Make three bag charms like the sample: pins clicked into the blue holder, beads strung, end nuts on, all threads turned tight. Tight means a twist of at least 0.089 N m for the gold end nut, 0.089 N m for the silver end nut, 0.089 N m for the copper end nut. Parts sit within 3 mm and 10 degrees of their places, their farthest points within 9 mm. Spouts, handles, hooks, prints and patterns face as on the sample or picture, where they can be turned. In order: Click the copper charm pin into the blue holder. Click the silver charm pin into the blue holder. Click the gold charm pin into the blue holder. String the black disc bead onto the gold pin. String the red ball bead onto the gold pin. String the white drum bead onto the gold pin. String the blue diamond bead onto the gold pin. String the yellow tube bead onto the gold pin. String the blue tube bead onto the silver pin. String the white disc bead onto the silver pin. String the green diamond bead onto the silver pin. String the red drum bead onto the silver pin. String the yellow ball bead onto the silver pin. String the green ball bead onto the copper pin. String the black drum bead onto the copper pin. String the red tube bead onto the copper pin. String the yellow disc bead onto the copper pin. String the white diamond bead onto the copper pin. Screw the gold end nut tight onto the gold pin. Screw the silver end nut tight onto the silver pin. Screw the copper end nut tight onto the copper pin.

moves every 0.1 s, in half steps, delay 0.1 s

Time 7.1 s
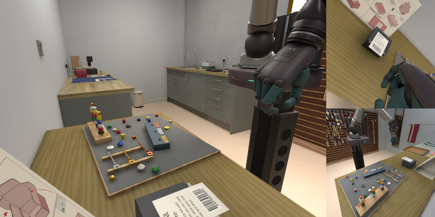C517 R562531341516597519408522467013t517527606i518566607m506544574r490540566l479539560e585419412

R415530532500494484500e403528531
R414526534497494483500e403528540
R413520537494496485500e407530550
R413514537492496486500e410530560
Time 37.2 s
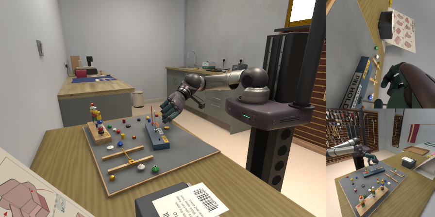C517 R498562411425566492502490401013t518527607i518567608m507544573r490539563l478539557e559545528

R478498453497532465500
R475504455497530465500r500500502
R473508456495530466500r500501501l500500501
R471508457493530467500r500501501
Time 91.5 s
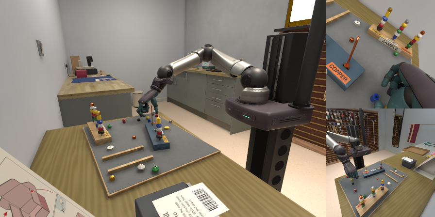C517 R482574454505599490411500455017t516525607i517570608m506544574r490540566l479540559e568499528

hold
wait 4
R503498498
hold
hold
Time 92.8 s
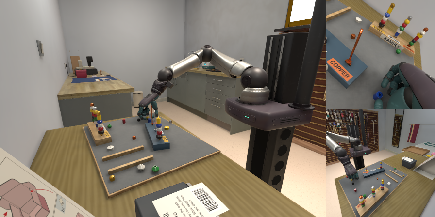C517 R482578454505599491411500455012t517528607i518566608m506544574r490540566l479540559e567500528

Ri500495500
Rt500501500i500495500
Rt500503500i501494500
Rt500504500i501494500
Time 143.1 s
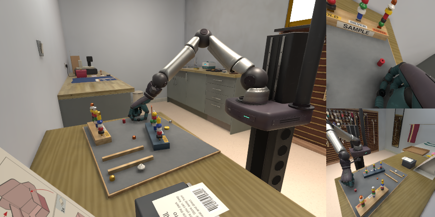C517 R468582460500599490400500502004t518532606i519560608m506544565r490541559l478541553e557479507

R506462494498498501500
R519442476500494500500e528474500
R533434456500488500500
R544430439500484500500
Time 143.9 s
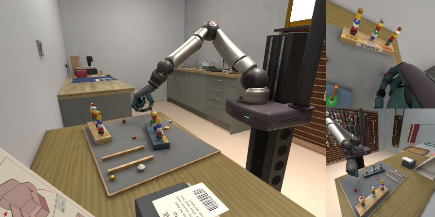C517 R476564448501599490400500491005t518532606i518560608m506545564r490541558l478541553e566470504

R545438438500484500500
R537452447500488500500
R529466461500492500500
R518482479
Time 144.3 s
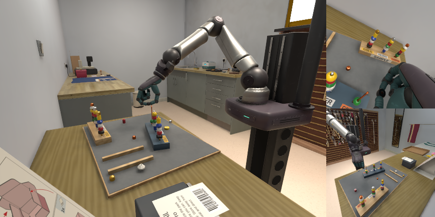C517 R484553436501599490402500481005t518532606i519560608m506545564r490541558l478541553e571465502

R509492491
R503498498497498499500
hold
hold
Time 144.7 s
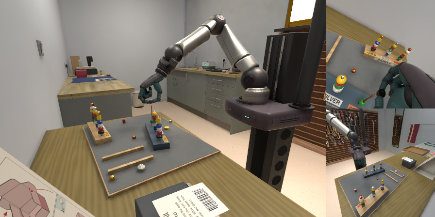C517 R486551433502599490402500480005t518532606i519560608m506545564r490541558l478541553e572464501

R503498501500500500500
R502498499e497502502
R505502493e496500497
R509504488e496498493
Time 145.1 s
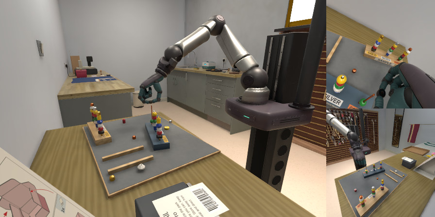C517 R486551433502599489402500479005t518532606i519560608m506545564r490541558l478541553e572464502

R509506488e497496490
R508506493e497498495
R503506498
R503510501
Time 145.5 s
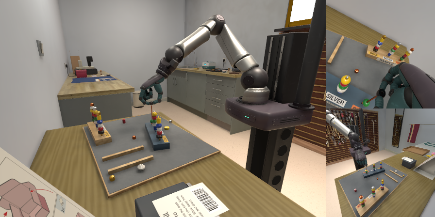C517 R487552432502599489402500479005t518532606i518560608m506545564r490541558l478541553e571464501

R502512499
R502516499
R502526499
R503536501
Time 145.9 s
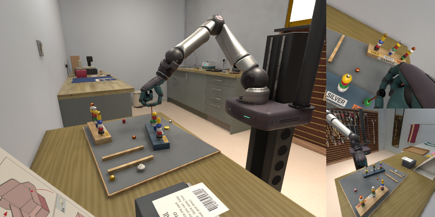C517 R487554431502599489402500479005t518532606i519560608m506545564r490541558l478541553e570464500

R503544501
R503548501e476508490
R503548501e475510491
R503546501e475512491
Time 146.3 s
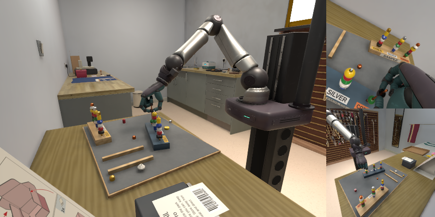C517 R487562431502599489402500479005t518532606i519560608m506545564r490541558l478541553e567465499

R503536501
R502524499
hold
hold
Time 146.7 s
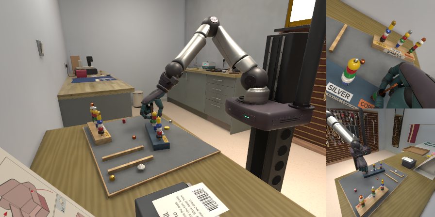C517 R487568431502599489402500479005t518532606i519560608m506545564r490541558l478541553e563467497

hold
hold
Rt500501500i500497499
R503492501t501500500i500499500
R503470501t500498500i500502500
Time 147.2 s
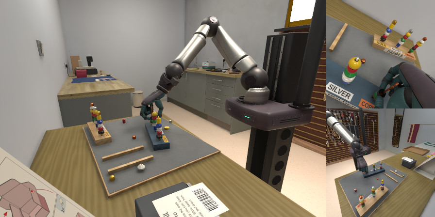C517 R487569431502599489402500479005t518532607i518560608m506545564r490541558l478541553e563467497

R501444502t500496500i500504500
R494422506t499491501i499510499m500499503r500500502l500500502e537488516
R484422512500502500500t499491501m500499505r500500503l500500503e529498523
R458460528500506500500t499497499i499505499m500500506r500500504e498516522
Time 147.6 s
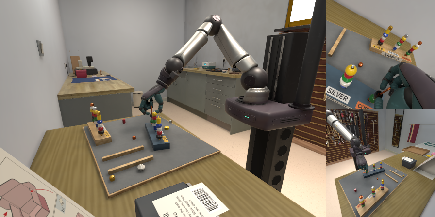C517 R487561432502599489402500479012t518528607i518564608m506544565r490541558l478541553e567464498

R432506543500510500500m500500506r500500504l500500503e466534517
R415542552500512500500t500502499m500500505e445548512
R408554556500514500500e440554511
R408554556501514502500m500500502r500500502l500500501e439558509
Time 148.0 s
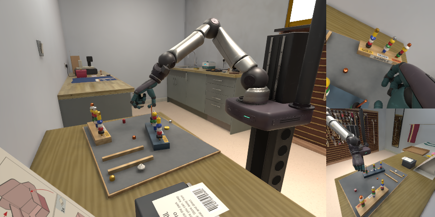C517 R477559438502599489401500484017t517524606i517569607m506544572r490541563l478541557e564469502

R409554555501514502500
R414552555501514502500
R420550549501512502500r500499501l500499501
R437542540501510502500l501498502
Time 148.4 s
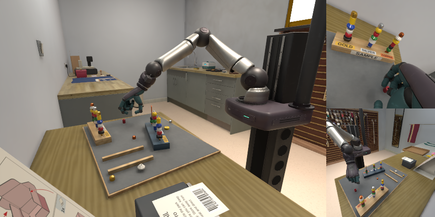C517 R460569448501599489400500492017t517525606i517569607m506544574r490541565l478541558e553480503

R454532528501508502500
R477520515
hold
hold
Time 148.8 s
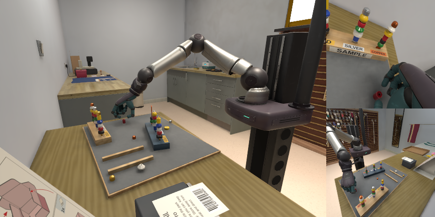C517 R451575453500599490400500497017t517525606i517569607m506544574r490540566l479539560e548486503

R502498499
hold
R502500499t501505500i501495500
R502514499
R499526498e489518501
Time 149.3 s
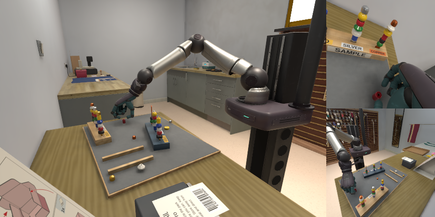C517 R451576454500599490400500498016t517525606i517569607m506544574r490540566l479539560e547486503

R499528498t500502500i500495500
R500520500i500495500
R503510501t500501500
Rt500503500i501495500
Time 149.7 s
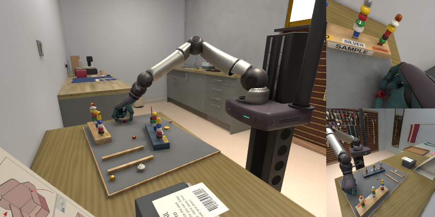C517 R450580453500599490400500498008t518530607i518562608m506544574r490540566l479539560e546489503

Rt500504500i501495500
Rt500504500
Rt500500499i500499499
Rt500502498i500498498m500500498r500500498l500500498
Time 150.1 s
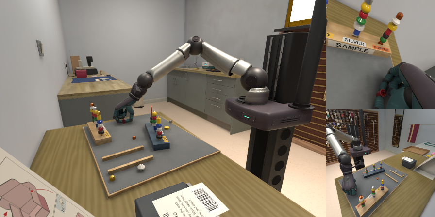C517 R450581453500599490400500498004t517532607i519558608m506544574r490540566l479539560e546489503

Rt500503498i500497498m500500497r500500497
Rt501504498i501496498m500500497l501500497
Rm500500497r500500497l501501497
R502494499m500500497r500500497
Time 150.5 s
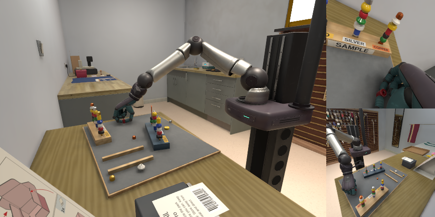C517 R450581453500599490400500498003t518533606i518558608m506544571r490540563l479539557e546489503

R505478497t500503499m500500497l500500498
R512458493500498500500m500500497r500500497l500500498
R538440481500494500500
R561432466500490500500m500500497r499501498l500501498e544450505
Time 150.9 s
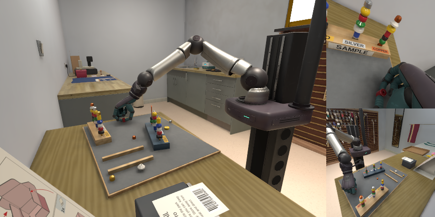C517 R451578453500599490400500497003t518533606i519558608m507544568r491540560l479539555e547487503

R582430454500488500500e553442505
R591430449500486500500
R594430447499486498500m500501499r500501499l500501499
R593430445499486498500
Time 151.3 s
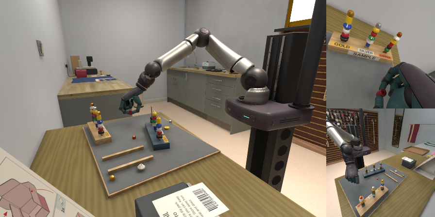C517 R463566446500599490400499491003t518533606i519558608m507544565r490541558l479540553e556477503

R590432447499486498500
R584438453500486500500e558458497
R570452461500488500500e546470500
R554468470e532480500
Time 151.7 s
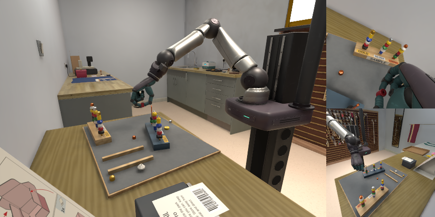C517 R478554437501599490401499483003t518533606i519558608m507545564r490542558l478541552e567467502

R531482482499496498500e518490499
hold
hold
hold
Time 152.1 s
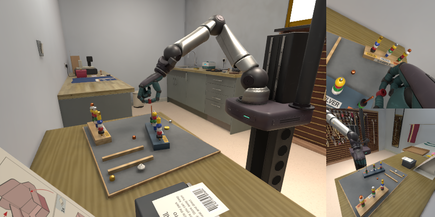C517 R485550433502599490402500479003t518533606i519558608m507545564r490542558l478541552e571464501

hold
R508502493
R514504488
R514506488
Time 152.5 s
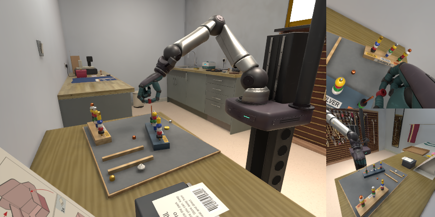C517 R485550433502599489402500479003t518533606i519558608m507545564r490542558l478541552e571464501

R509506492
R505508497
R503510501
R503512501
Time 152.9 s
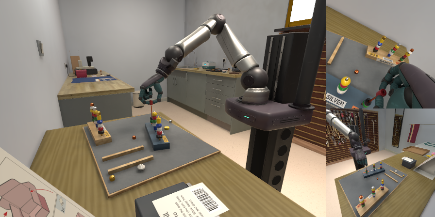C517 R487552431502599489402500479003t518533606i519558608m507545564r490542558l478541552e571463500

R503516501
R503528501
R503542501e480506493
R504552500e475508491
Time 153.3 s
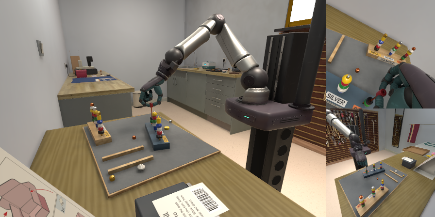C517 R487554431502599489402500479003t518533606i519558608m507545564r490542558l478541552e570463499

R503552501
R503540501
R503526501
hold
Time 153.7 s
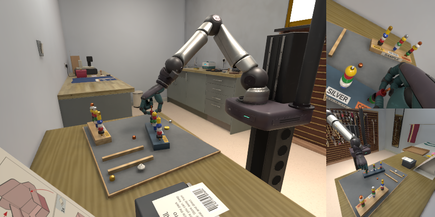C517 R487564431502599489402500479003t518533606i519558608m507545564r490542558l478541552e566465497

hold
hold
hold
Rt500501499i500498499
R502492499t500499500i500499500
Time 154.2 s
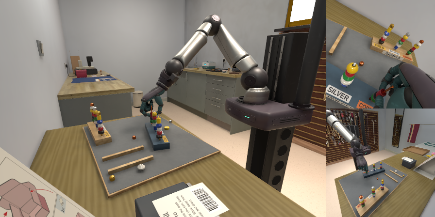C517 R487565431502599489402500479003t518533606i519558608m507545564r490542558l478541552e565465497

R502470499t500498500i500502500
R500444500t500495500i500504500
R503426501500508500500t499490500i499512500m500499502r500500502l500500502e538478502
R507420501500518500500t499488500i498514500m500499505r500498503l501498503e546468488
